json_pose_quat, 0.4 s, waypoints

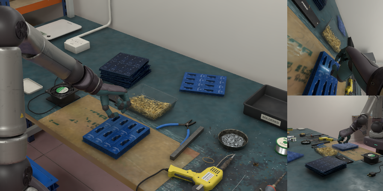R 511 61 48, 0 -46 -89, 99 -10 6, 4, tips 18 33 107, 18 61 108, 6 44 74, -10 40 65, -21 39 59. Base. Camera -263 -746 821, 63 57 -53, 67 -74 -1
{"arm": {"position": [0.511, 0.061, 0.048], "rotation": [0.176, 0.725, 0.647, -0.154], "gripper": 0.004, "thumb": [0.018, 0.033, 0.107], "index": [0.018, 0.061, 0.108], "middle": [0.006, 0.044, 0.074], "ring": [-0.010, 0.040, 0.065], "little": [-0.021, 0.039, 0.059]}, "base": [0.000, 0.000, 0.000]}

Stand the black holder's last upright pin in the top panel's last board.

{"arm": {"position": [0.566, 0.131, 0.110], "rotation": [0.161, 0.737, 0.643, -0.134]}}
